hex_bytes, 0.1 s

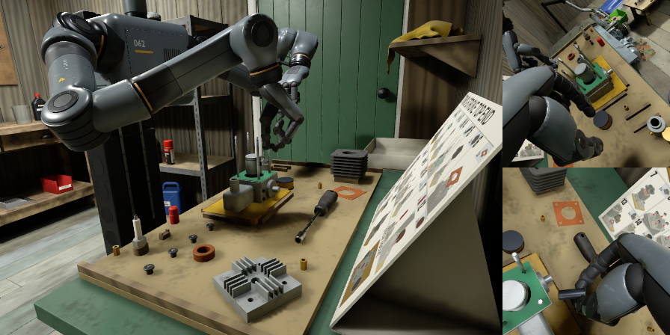R 39 131 655, -36 92 15, 93 36 0, 0, tips 16 36 123, 24 57 124, 6 45 64, -14 43 57. L 104 87 929, 0 100 0, 49 0 87, 15, tips 17 -24 124, 25 -68 125, 6 -44 75, -13 -40 67. Base. Camera 301, -1 26 96, 100 5 0

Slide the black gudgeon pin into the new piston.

8718868748C57926D5FFF800800800800800800800800800800800800800800800800800800D73800800800800800800800800800800800800800800800
